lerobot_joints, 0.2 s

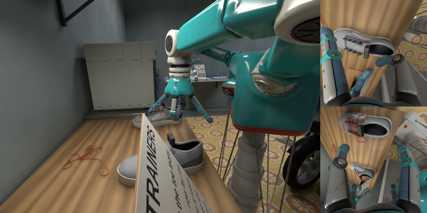R joints 104 45 -68 114 105 -70 -76, 361 3 254, 10 39 -92, -98 19 -2, 126, tips 0 -73 123, 73 0 123, 0 73 123, -73 0 123. L joints 118 103 -108 136 -73 82 -44, 301 368 182, 2 3 -100, -9 -100 -3, 17, tips 0 15 111, 96 0 109, 0 -15 111, -93 0 111. Torso joints 456. Base. Camera 207 803 364, 31 -90 -30, -95 -32 -3
{"right_j1.pos": 103.7, "right_j2.pos": 45.0, "right_j3.pos": -67.8, "right_j4.pos": 113.6, "right_j5.pos": 105.1, "right_j6.pos": -70.3, "right_j7.pos": -75.9, "right_grip.pos": 100, "right_thumb_x.pos": 0.0, "right_thumb_y.pos": -73.0, "right_thumb_z.pos": 123.0, "right_index_x.pos": 72.7, "right_index_y.pos": 0.0, "right_index_z.pos": 123.3, "right_middle_x.pos": 0.0, "right_middle_y.pos": 73.2, "right_middle_z.pos": 123.0, "right_ring_x.pos": -73.0, "right_ring_y.pos": 0.0, "right_ring_z.pos": 123.0, "left_j1.pos": 118.4, "left_j2.pos": 103.2, "left_j3.pos": -108.0, "left_j4.pos": 136.2, "left_j5.pos": -73.0, "left_j6.pos": 82.2, "left_j7.pos": -44.4, "left_grip.pos": 13, "left_thumb_x.pos": 0.0, "left_thumb_y.pos": 14.8, "left_thumb_z.pos": 111.3, "left_index_x.pos": 96.2, "left_index_y.pos": 0.0, "left_index_z.pos": 108.6, "left_middle_x.pos": 0.0, "left_middle_y.pos": -15.1, "left_middle_z.pos": 110.8, "left_ring_x.pos": -93.5, "left_ring_y.pos": 0.0, "left_ring_z.pos": 111.0, "t1.pos": 456.3, "forward.pos": 0.0, "left.pos": 0.0, "turn_left.pos": 0.0}

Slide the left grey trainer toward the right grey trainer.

{"right_j1.pos": 103.7, "right_j2.pos": 45.0, "right_j3.pos": -67.8, "right_j4.pos": 113.7, "right_j5.pos": 105.0, "right_j6.pos": -70.3, "right_j7.pos": -75.9, "right_grip.pos": 100, "right_thumb_x.pos": 0.0, "right_thumb_y.pos": -72.4, "right_thumb_z.pos": 123.1, "right_index_x.pos": 72.1, "right_index_y.pos": 0.0, "right_index_z.pos": 123.4, "right_middle_x.pos": 0.0, "right_middle_y.pos": 73.2, "right_middle_z.pos": 123.0, "right_ring_x.pos": -72.5, "right_ring_y.pos": 0.0, "right_ring_z.pos": 123.1, "left_j1.pos": 118.3, "left_j2.pos": 104.2, "left_j3.pos": -106.7, "left_j4.pos": 138.8, "left_j5.pos": -72.6, "left_j6.pos": 82.4, "left_j7.pos": -51.1, "left_grip.pos": 13, "left_thumb_x.pos": 0.0, "left_thumb_y.pos": 14.7, "left_thumb_z.pos": 111.3, "left_index_x.pos": 95.7, "left_index_y.pos": 0.0, "left_index_z.pos": 109.1, "left_middle_x.pos": 0.0, "left_middle_y.pos": -15.5, "left_middle_z.pos": 110.8, "left_ring_x.pos": -96.7, "left_ring_y.pos": 0.0, "left_ring_z.pos": 107.8, "t1.pos": 456.3, "forward.pos": 0.2, "left.pos": 0.0, "turn_left.pos": 0.0}
